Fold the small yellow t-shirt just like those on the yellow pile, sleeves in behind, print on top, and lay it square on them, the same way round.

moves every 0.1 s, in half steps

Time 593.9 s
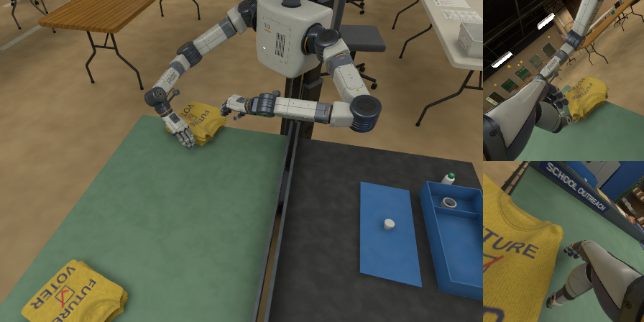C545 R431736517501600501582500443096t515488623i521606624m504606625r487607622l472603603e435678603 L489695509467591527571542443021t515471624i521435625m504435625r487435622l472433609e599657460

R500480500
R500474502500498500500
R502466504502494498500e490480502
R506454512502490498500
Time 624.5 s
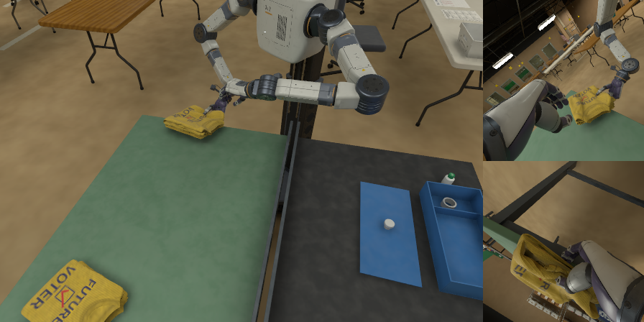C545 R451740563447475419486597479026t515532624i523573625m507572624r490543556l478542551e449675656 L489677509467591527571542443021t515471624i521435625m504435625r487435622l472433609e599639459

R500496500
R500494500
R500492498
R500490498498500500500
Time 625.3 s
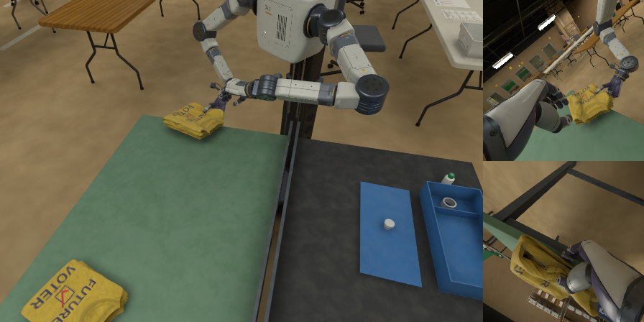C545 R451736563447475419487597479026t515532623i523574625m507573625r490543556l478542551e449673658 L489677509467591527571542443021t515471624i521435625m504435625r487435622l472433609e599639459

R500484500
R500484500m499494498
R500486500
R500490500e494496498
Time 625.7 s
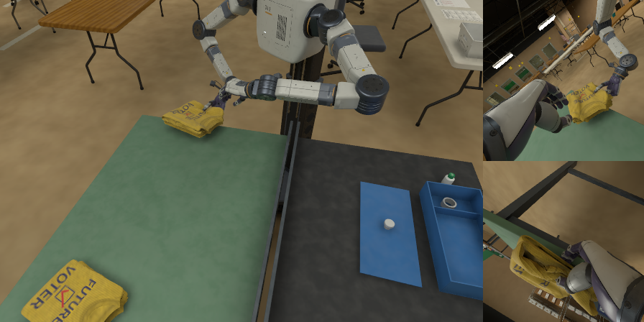C545 R451734563447475419486597479026t515532623i523574625m506573624r490543556l478542551e448672659 L489677509467591527571542443021t515471624i521435625m504435625r487435622l472433609e599639459

R500492500e494496496
R500494500
R500494500i500493499
hold
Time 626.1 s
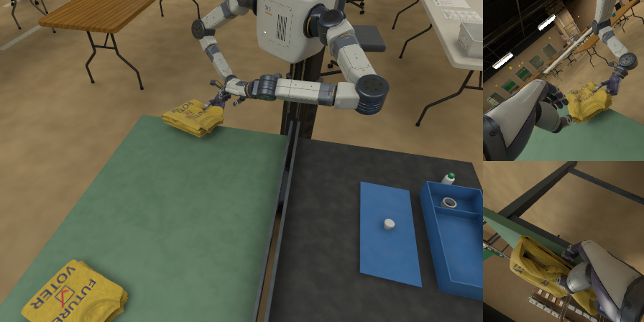C545 R451732563447475419487597479026t515532623i523574625m506573624r490543556l478542551e447671658 L489677509467591527571542443021t515471624i521435625m504435625r487435622l472433609e599639459

hold
Rt501515496
hold
hold
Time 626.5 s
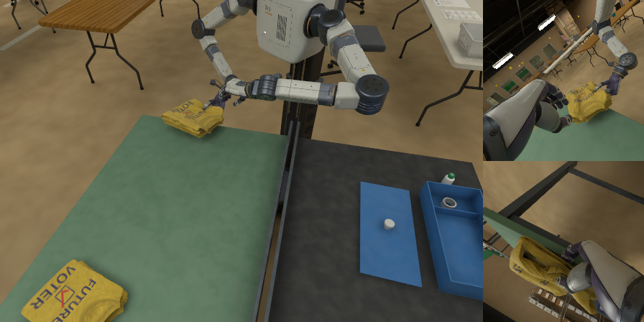C545 R451732563447475419486597479026t515532624i524574625m506573624r490543556l478542551e447671659 L489677509467591527571542443021t515471624i521435625m504435625r487435622l472433609e599639459

Rm500493499
Rt501515495
hold
Rm500492498
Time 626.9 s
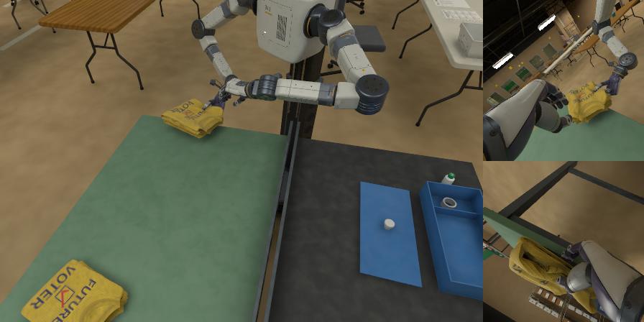C545 R451732563447475419486597479026t515532624i524574625m506574625r490543556l478542551e447671659 L489677509467591527571542443021t515471624i521435625m504435625r487435622l472433609e599639459

hold
hold
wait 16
R500496500502500500500
R500494500504500498500
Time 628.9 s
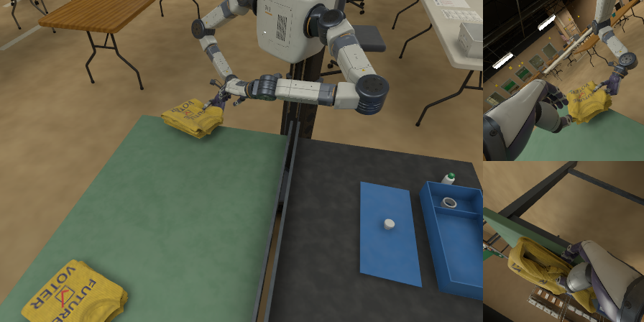C545 R451732563447476419487597480026t515532624i524574625m506574625r490543556l478542551e447671659 L489677509467591527571542443021t515471624i521435625m504435625r487435622l472433609e599639459

R500492500506500498500
R500492500508502498500
R500488500512500496500
R500484500514500494500
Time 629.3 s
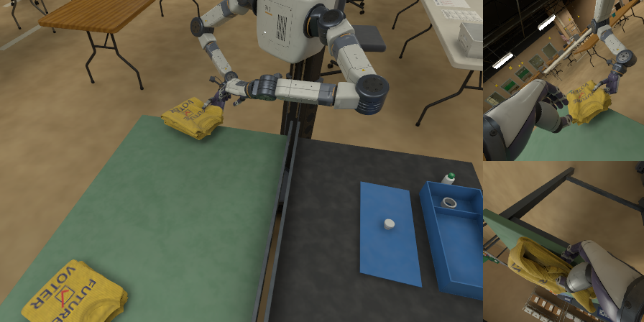C545 R451730563446483417490599487026t515532624i524574625m506574625r490543556l478542551e446669659 L489677509467591527571542443021t515471624i521435625m504435625r487435622l472433609e599639459

R500484500514500494500
R500484500514500496500
R500486500514500496500
R500488498512500496500
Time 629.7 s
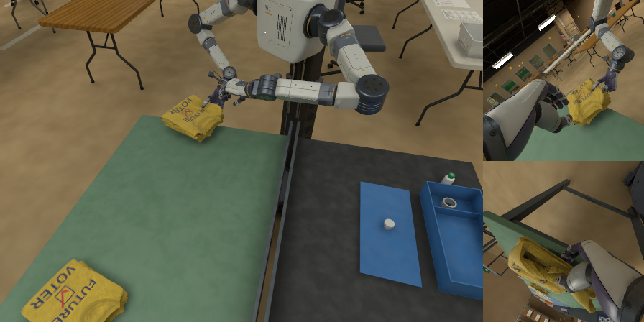C545 R451728563446494416493600497026t515532624i524574625m506574625r490543556l478542551e443665660 L489677509467591527571542443021t515471624i521435625m504435625r487435622l472433609e599639459

R500492500508500496500
R500494500504500498500
R500496500502500500500
hold
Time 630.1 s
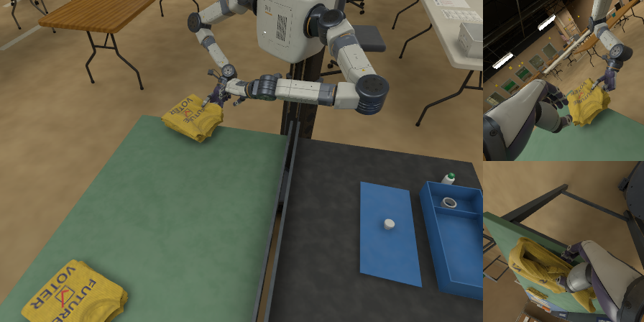C545 R451727563446498416495600501026t515532624i524574625m506574625r490543556l478542551e442664660 L489677509467591527571542443021t515471624i521435625m504435625r487435622l472433609e599639459

hold
hold
hold
hold
hold
hold
R500500500
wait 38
Rt501514496m500493498
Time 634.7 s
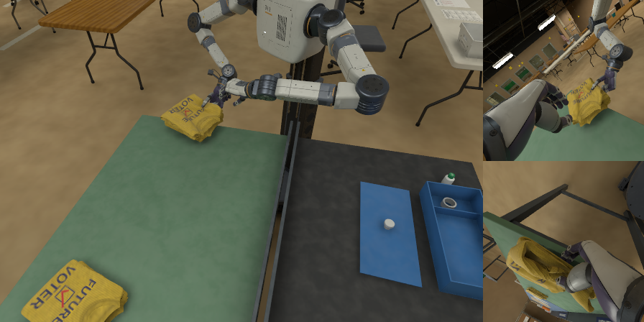C545 R451727563446498416495600501026t515532624i524574625m506574625r490543556l478542551e442664660 L489677509467591527571542443021t515471624i521435625m504435625r487435622l472433609e599639459

R500500500496500502500t501511497i499495500m500494499
R500502500494500502500t500509497i500496499m500495499
R500502500494500502500t500508498i500496500m500496500
R500502500494500504500t500507498m500496499
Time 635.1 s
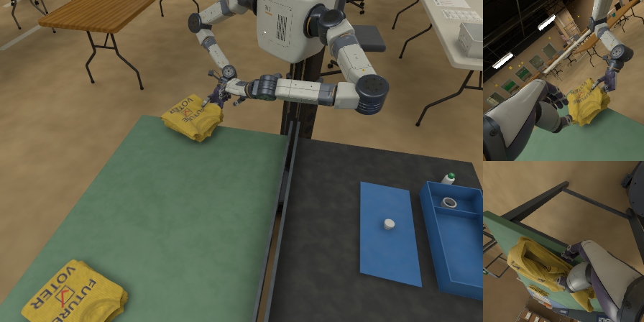C545 R451727563446495416494600498027t516532624i524574625m506574625r490543556l478542551e443664660 L489677509467591527571542443021t515471624i521435625m504435625r487435622l472433609e599639459

R500502500492500504500t500507498i500497500
R500502500490500504500t500506498m500496499r500499501
R500504500488500504500l500500501
R500504500488500506500m500497499
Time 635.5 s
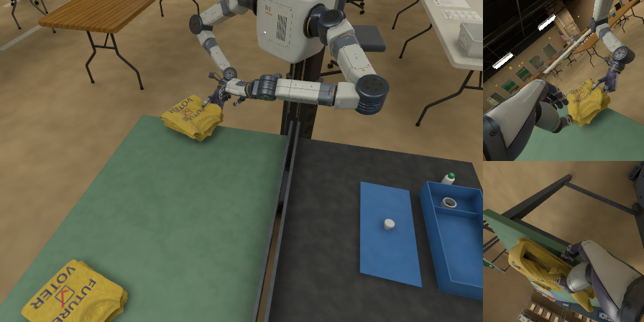C545 R451727563446487417491599491028t515531624i524574626m507574625r490542557l478542551e444666660 L489677509467591527571542443021t515471624i521435625m504435625r487435622l472433609e599639459

R500504500488500506500t500506499r500500501l501499501
R500504500490500504500l501499501
R502504500490500502500r500500501
R500502500492500504500
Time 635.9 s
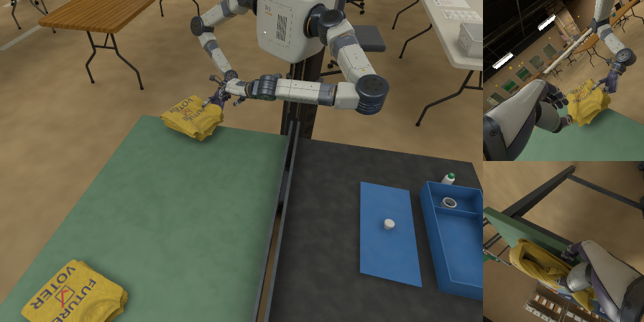C545 R451728563447480418488598484029t515530625i524574625m507574625r490542558l479541553e446668660 L489677509467591527571542443021t515471624i521435625m504435625r487435622l472433609e599639459

R500502500494500504500
R500500500496500502500
R500500500496500502500i499497499l500500501
R500500500
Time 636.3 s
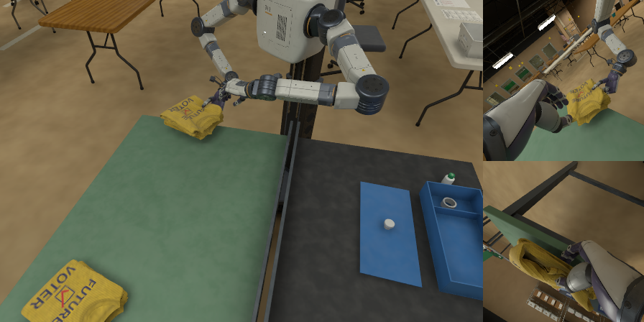C545 R451728563447477419486597481029t515530625i524574625m507574625r490542558l478541553e446669660 L489677509467591527571542443021t515471624i521435625m504435625r487435622l472433609e599639459

Rr500500501
hold
Ri500497500
hold
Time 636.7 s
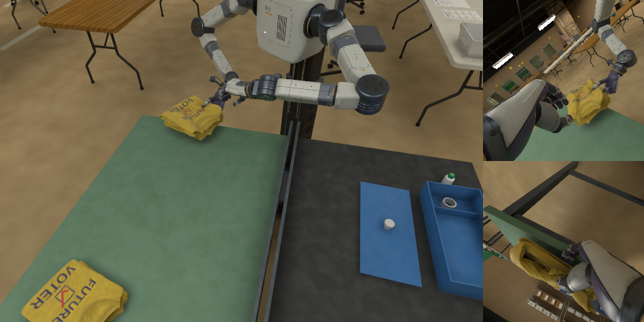C545 R451728563447477419486597481029t515530625i524575625m507575625r490542559l478541554e446669660 L489677509467591527571542443021t515471624i521435625m504435625r487435622l472433609e599639459

hold
hold
hold
hold
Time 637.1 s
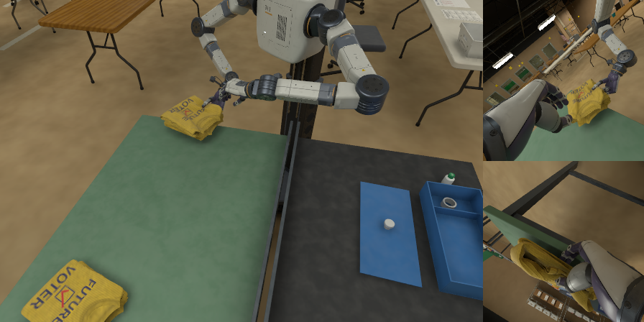C545 R451728563447477419486597481029t515530625i524575625m507575625r490542559l478541554e446669660 L489677509467591527571542443021t515471624i521435625m504435625r487435622l472433609e599639459

hold
hold
hold
hold
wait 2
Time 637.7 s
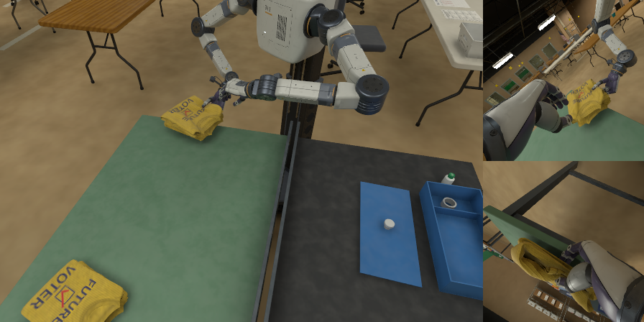C545 R451728563447477419486597481030t515530625i524575625m507575625r490542559l478541554e446669660 L489677509467591527571542443021t515471624i521435625m504435625r487435622l472433609e599639459

hold
hold
hold
hold
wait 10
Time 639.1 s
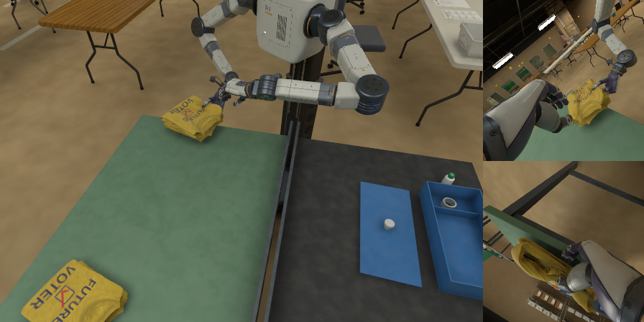C545 R451728563447477419486597481030t515530625i524575625m507575625r490542559l478541554e446669660 L489677509467591527571542443021t515471624i521435625m504435625r487435622l472433609e599639459

hold
hold
hold
hold
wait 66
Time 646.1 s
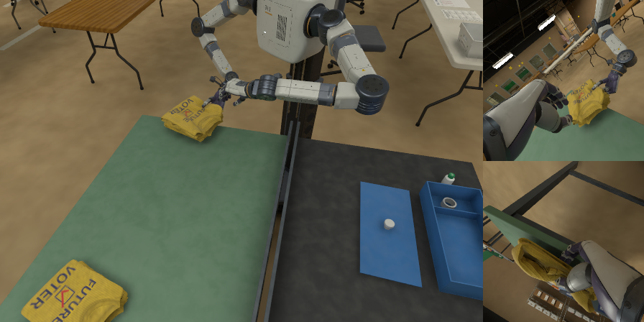C545 R451728563447477419486597481030t515530625i524575625m507575625r490542559l478541554e446669660 L489677509467591527571542443021t515471624i521435625m504435625r487435622l472433609e599639459

hold
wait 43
R500500500 L488506500498500498500t500506500i500494500m500494500r500494500l500494500
R500502500 L474512498498500496500
R500504500 L464516499498498496500
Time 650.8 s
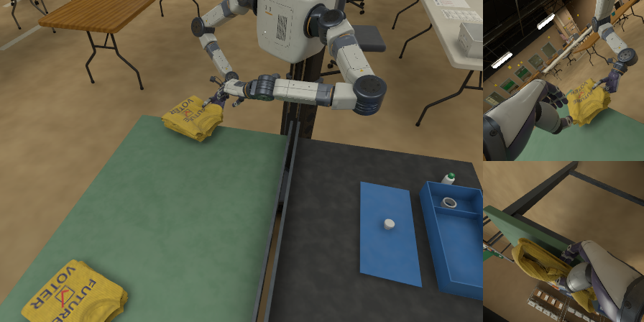C545 R451728563447477419486597481030t515530625i524575625m507575625r490542559l478541554e446669660 L486678509468591526571541443029t515475624i521431625m504431625r487430622l472429609e596639459

R500504500 L460518499498498496500
R500504500 L456520499498498494500
R500506500 L452522499496496494500
R500506500 L446526499496496492500
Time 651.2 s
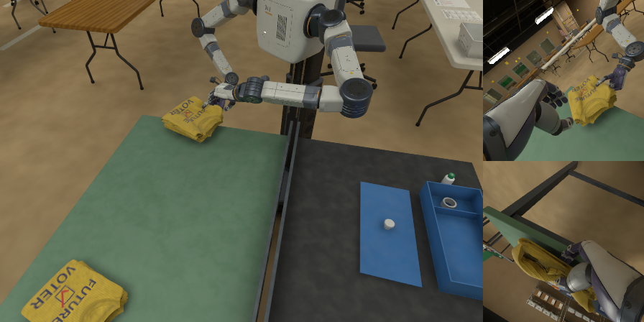C545 R451729563447477419486597481030t515530625i524575625m507575625r490542559l478541554e447670660 L479682508471592525573538444033t515477624i521429625m504429625r487429622l472427609e586641458

R500506500498500500500 L442530499496496492500
R500508500 L434534499496496490500
R500510500 L430536499494494490500
R500510500500500498500 L426542499494494488500
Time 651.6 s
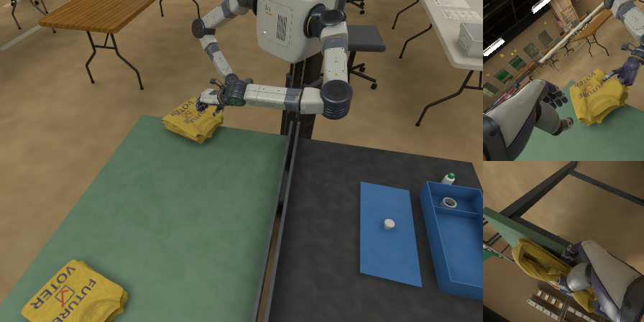C545 R451731563447476419487597480030t515530625i524575625m507575625r490542559l478541554e447671659 L464690508477595521578530445033t515477624i521429625m504429625r487429622l472427609e571644459

R498510500 L424546501494494488500e414504519
R498512500 L424548501494494488500
R500512500 L426548501494492486500
R502510500 L432552501492492486500
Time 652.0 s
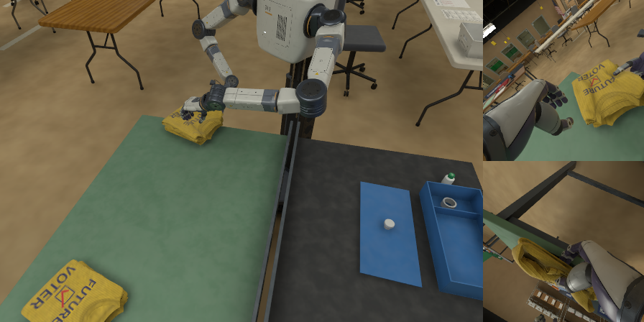C545 R451734563447477419487597481030t515530625i524575625m507575625r490542559l478541554e448671659 L449700508486598517583521448033t515477624i521429625m504429625r487429622l472427609e553645464

R500508500 L438552501492492486500
R500508500 L448554503492492484500
R500508500498500500500 L456554503492492484500
R502508500 L468552502492494486500
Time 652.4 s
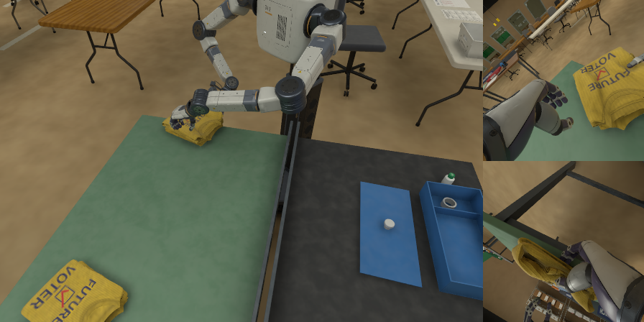C545 R451735563447477419487597480030t515530625i524575625m507575625r490542559l478541554e448672658 L439709508495599512586510451033t515477624i521429625m504429625r487429622l472427609e538648473

R500506500 L478550502494494486500e458506533
R500504500 L488548502496494490500e472506524
R500504500 L494544500496496494500
L500542502
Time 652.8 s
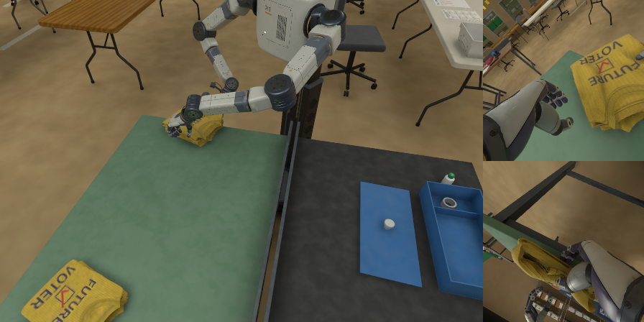C545 R451736563447476419488597480030t515530625i524575625m507575625r490542559l478541554e449673658 L436720508504600508589500454033t515477624i521429625m504429625r487429622l472427609e531650478

R500502500 L502536504
L502532504
L502530504
L502526504
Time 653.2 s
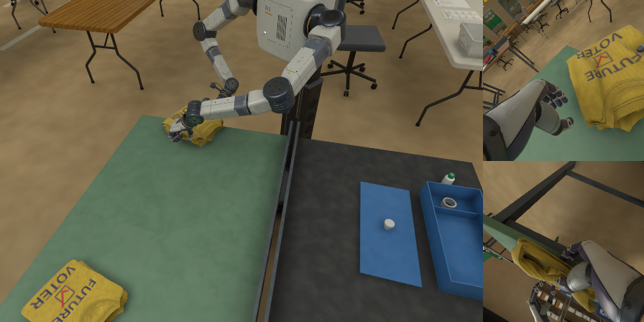C545 R451737563447476419488597480030t515530625i524575625m507575625r490542559l478541554e449673658 L436727508504600507589499454033t515477624i521429625m504429625r487429622l472427609e531654481

L504522506
L502518504
L502518504
L502516504
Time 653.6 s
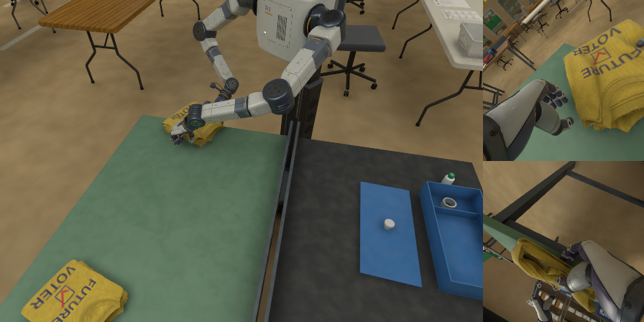C545 R451737563447476419488597480030t515530625i524575625m507575625r490542559l478541554e449673658 L436732509504600507589499454033t515477624i521429625m504429625r487429622l472427609e531656482

L502512504
L502508502
hold
hold
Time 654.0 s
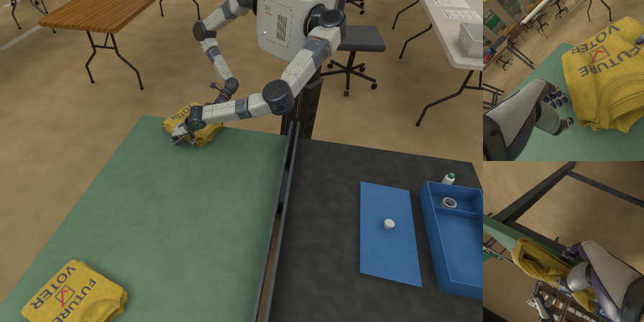C545 R451737563447476419488597480030t515530625i524575625m507575625r490542559l478541554e449673658 L437734510504600507589499454033t515477624i521429625m504429625r487429622l472427609e531657483

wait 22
L502500502
L502500506
L504500508
L504498510
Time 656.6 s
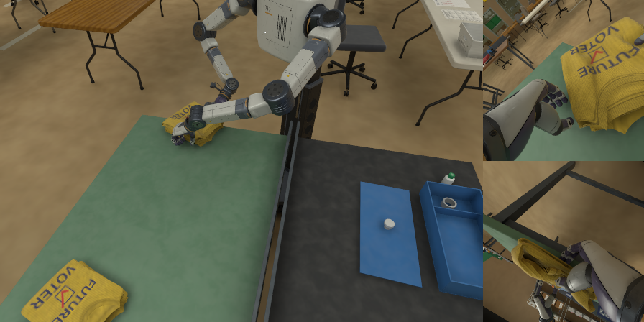C545 R451737563447476419488597480030t515530625i524575625m507575625r490542559l478541554e449673658 L437734511504600507589499454033t515477624i521429625m504429625r487429622l472427609e531657483

L506500510
L506500510
L506500510
L506500508
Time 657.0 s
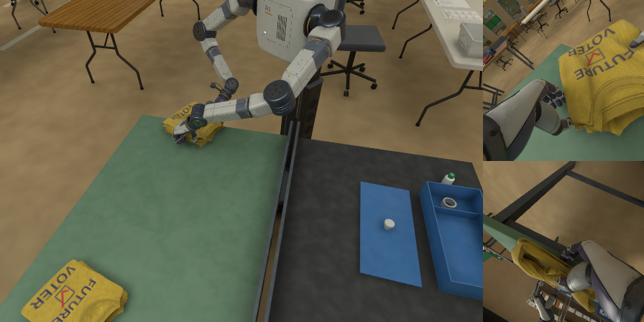C545 R451737563447476419488597480030t515530625i524575625m507575625r490542559l478541554e449673658 L438734513504600507589499454033t515477624i521429625m504429625r487429622l472427609e532657482

L506500508500498500500
L506500506e502492494
L506498504500496500500
L508500502502496500500
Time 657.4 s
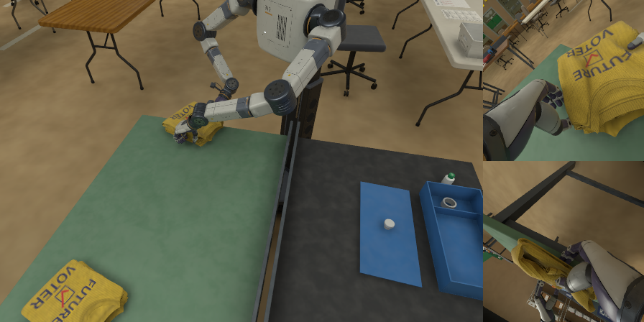C545 R451737563447476419488597480030t515530625i524575625m507575625r490542559l478541554e449673658 L439734514504600507590500456033t515477624i521429625m504429625r487429622l472427609e532656481

L510500502502496500500
L510502500500496500500
L510500500500496500500
L510500498500494500500
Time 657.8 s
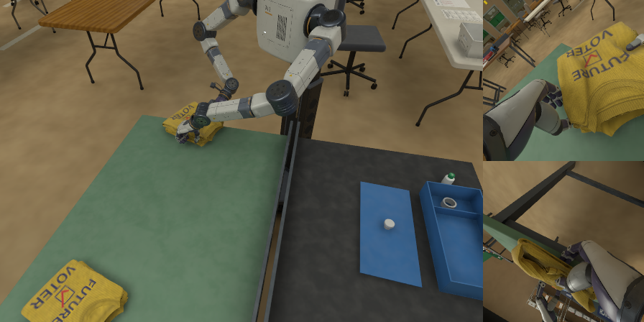C545 R451737563447476419488597480030t515530625i524575625m507575625r490542559l478541554e449673658 L441734514504600508591500458033t515477624i521429625m504429625r487429622l472427609e534655479

L510500498500494500500
L508500498500494500500
L508500498500494500500
L510500500500494500500
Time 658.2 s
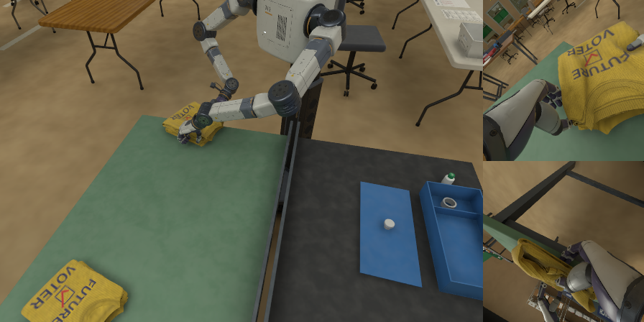C545 R451737563447476419488597480030t515530625i524575625m507575625r490542559l478541554e449673658 L443734514503600508593500462033t515477624i521429625m504429625r487429622l472427609e536655477

L510500500
L510500500500496500500
L508500498500494500500
L508500498
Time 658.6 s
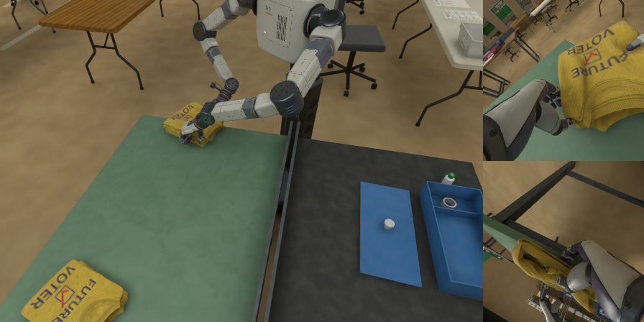C545 R451737563447476419488597480030t515530625i524575625m507575625r490542559l478541554e449673658 L445734514503600508594500466033t515477624i521429625m504429625r487429622l472427609e537654476

L506498500500496500500
L506500500500496500500
L506500500
L506500500500498500500
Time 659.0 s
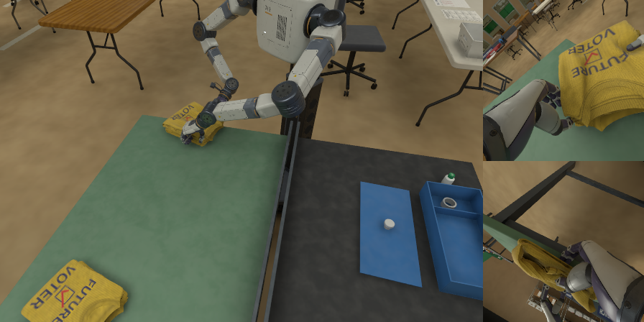C545 R451737563447476419488597480030t515530625i524575625m507575625r490542559l478541554e449673658 L446734514503600508595500468033t515477624i521429625m504429625r487429622l472427609e539654475

hold
hold
hold
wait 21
L498500496t500506500i500494500m500494500r500494500l500494500
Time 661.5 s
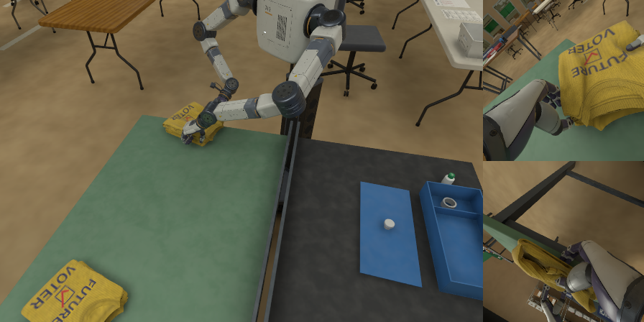C545 R451737563447476419488597480030t515530625i524575625m507575625r490542559l478541554e449673658 L447734514503600508595500469033t515477624i521429625m504429625r487429622l472427609e539654475

L496500492t500518500i500482500m500482500r500485500l500483500
L496498490t500529500i500472500m500476501r500475501l499477497
L496496490t500529499i500472499m500471500r500475500l500479494
L496494490r500482499l500485493
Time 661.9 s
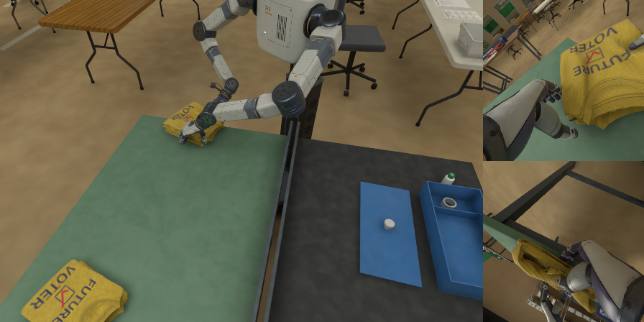C545 R451737563447476419488597480030t515530625i524575625m507575625r490542559l478541554e449673658 L446734512503600508595500469076t515499625i521406626m504409626r487409623l471407608e539654475

L494494490r500489499l501492496
R500498500 L494492490r500494499l500495497
R500494500 L496488490e496488496
R500492500 L498484492r500499500
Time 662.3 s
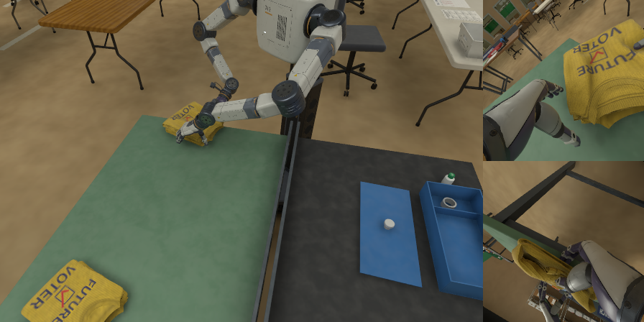C545 R451737563447476419488597480030t515530625i524575625m507575625r490542559l478541554e448673658 L445732510503600508595500469096t515512623i521395624m504394626r487394621l472398603e538653474

R502490500 L498478494
R502490500 L498464496
R502490498 L498452496
R502488498 L498440496
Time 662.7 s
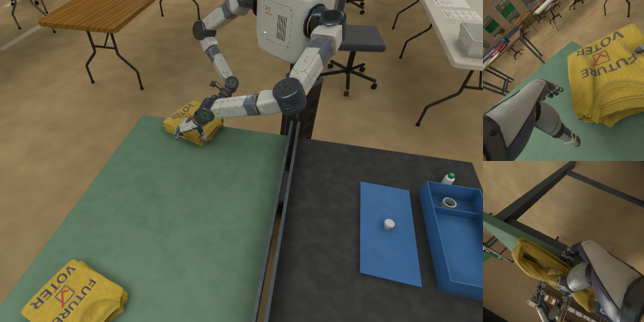C545 R451735563447477419488597480030t515530625i524575625m507575625r490542559l478541554e448672659 L444725509503600508595500469096t515512623i521395624m504394626r487393622l473399604e539649472

R502488500 L498436494
R502490500 L498440496e502462486
R504492498 L498450500
R508494498500496500500 L496468504498498496500
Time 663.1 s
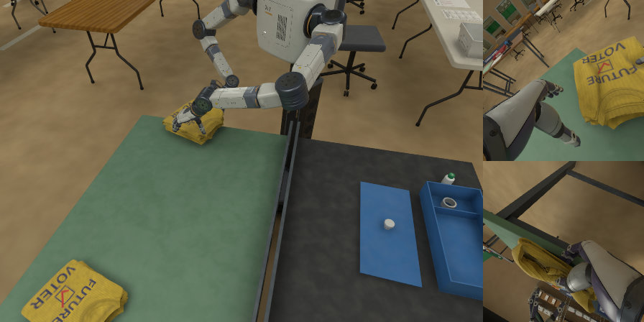C545 R452733563447476419488597480030t515530625i524575625m507575625r490542559l478541554e448672659 L444713508502600508595500469096t515512623i521395624m504394626r487393622l473399604e540642470

R516496498500492500500 L496486510496498494500
R526498496500490500500e496500494 L492494524494498492500
R536500491498490500500 L489498536494498490500
R546498489498490500500 L485496546492498490500
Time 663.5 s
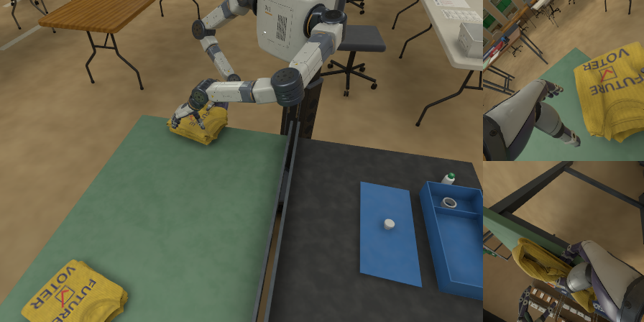C545 R456732562451477416489597480030t515530625i524575625m507575625r490542559l478541554e447672658 L443711511507600505595495470096t515512623i521395624m504394626r487393622l473399604e535639472

R554498489500490500500 L485496552492498490500
R556498489500490500500 L485496558492498492500
R556498487500490500500 L485498558494498492500
R550498489498490500500 L487498554494498490500e455490539
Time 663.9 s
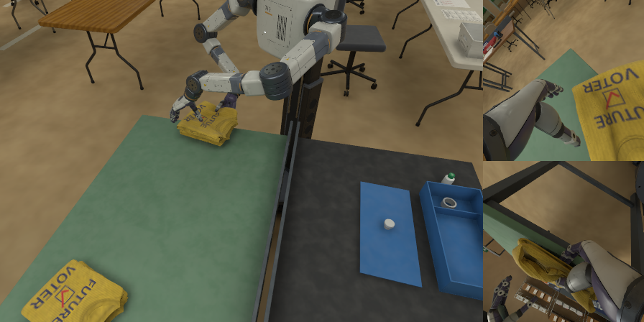C545 R468732559457477412491597479030t515530625i524575625m507575625r490542559l478541554e450675657 L440710523514599499595486472096t515512623i521395624m504394626r487393622l473399604e526638478

R542500491498490500500 L487500550494498490500e457486539
R528500494500490500500 L491500538492498492500
R518500496500490502500 L494500528494500492500
R508502498 L496502516496500494500
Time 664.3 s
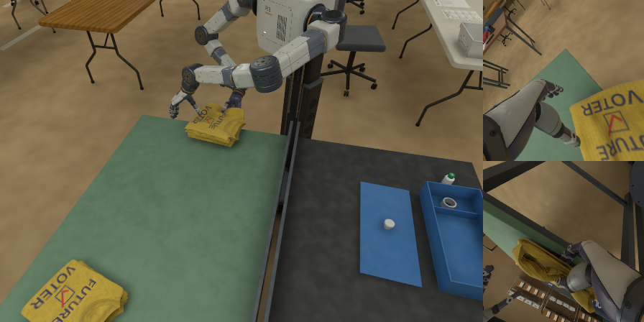C545 R475732558463477410492597478030t515530625i524575625m507575625r490542559l478541554e451677656 L438710531520598495594480474096t515512623i521395624m504394626r487393622l473399604e519635485

R502506500 L498508510
R500508500 L502516504
R500510500 L502522504
R500512500 L502528502
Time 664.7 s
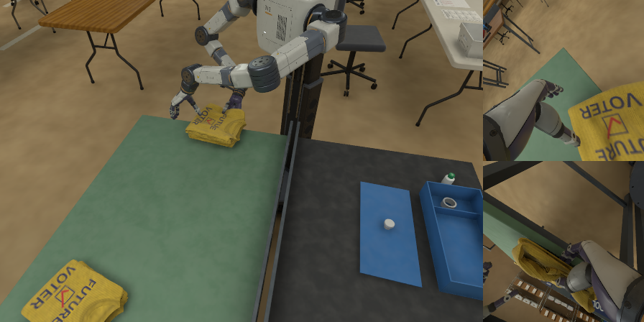C545 R476734558465477409492597478030t515530625i524575625m507575625r490542559l478541554e451677655 L438713533522597494594477474096t515512623i521395624m504394626r487393622l473399604e517637487

R500512500 L502534504
R500510500 L502534502
R500510498 L502532502498500500500
R500508498 L502532500
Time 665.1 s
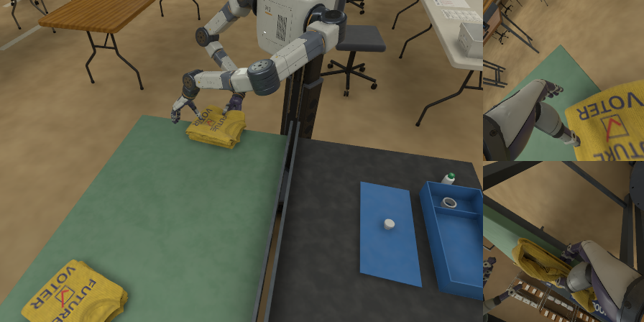C545 R476736558465476410492597478030t515530625i524575625m507575625r490542559l478541554e452678655 L438720533522597494594477474096t515512623i521395624m504394626r487393622l473399604e517641488

R500506500 L502530500
R500504500 L502528500
R500502500 L502526500
L502522500
